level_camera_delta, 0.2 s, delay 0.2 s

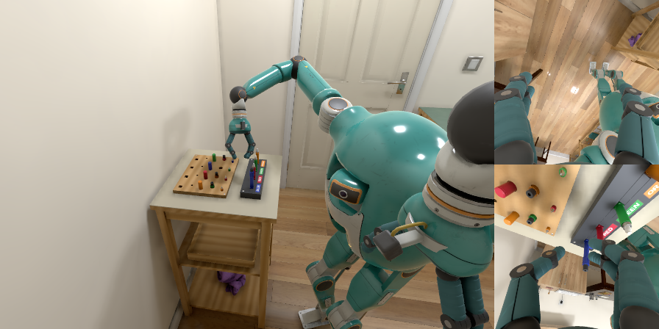R -30 542 882, 2 90 -44, 93 14 33, 35, tips 0 -26 146, 12 26 146, -12 25 146. L 203 322 187, 0 100 0, -26 0 97, 126, tips 0 75 145, 12 -74 147, -12 -74 147. Base. Camera 1525, 0 55 83, 100 1 0

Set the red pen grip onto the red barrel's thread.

R456522581525434519501t500500500i500501500m500501500 L500500500 B500500500
